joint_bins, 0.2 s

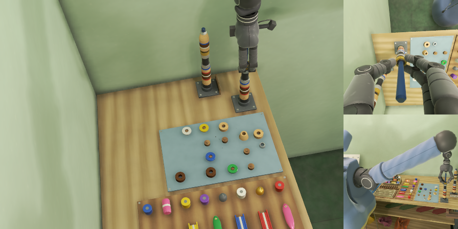R joints 3 119 -14 109 -71 24 20, 516 -733 208, 0 0 -100, 3 100 0, 17, tips 0 -23 176, 15 18 177, -15 16 177. Torso joints 570. Base. Camera 696 201 1220, 5 -60 -80, -99 6 -11

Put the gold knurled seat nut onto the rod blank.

131 123 131 128 121 125 200 5 128 128 128 128 128 128 128 128 128 128 128 128 128
